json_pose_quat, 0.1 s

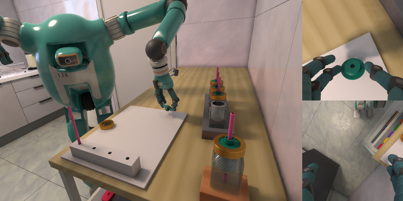R 395 -193 302, 0 0 -100, 0 100 0, 126, tips 0 -75 146, 12 74 147, -12 74 147. L 395 383 59, -12 20 -97, 93 36 -4, 48, tips 0 31 147, 12 -40 147, -12 -28 150. Base. Camera 981 178 337, -90 20 -38, 25 96 -8
{"right": {"position": [0.395, -0.193, 0.302], "rotation": [0.000, 0.000, -1.000, -0.001], "gripper": 0.126, "thumb": [0.000, -0.075, 0.146], "index": [0.012, 0.074, 0.147], "middle": [-0.012, 0.074, 0.147]}, "left": {"position": [0.395, 0.383, 0.059], "rotation": [0.106, -0.564, -0.817, -0.050], "gripper": 0.048, "thumb": [0.000, 0.031, 0.147], "index": [0.012, -0.040, 0.147], "middle": [-0.012, -0.028, 0.150]}, "base": [0.000, 0.000, 0.000]}

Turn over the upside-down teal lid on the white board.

{"left": {"position": [0.399, 0.377, 0.058], "rotation": [0.022, -0.567, -0.823, -0.014], "gripper": 0.044, "thumb": [0.000, 0.028, 0.146], "middle": [-0.012, -0.026, 0.149]}}
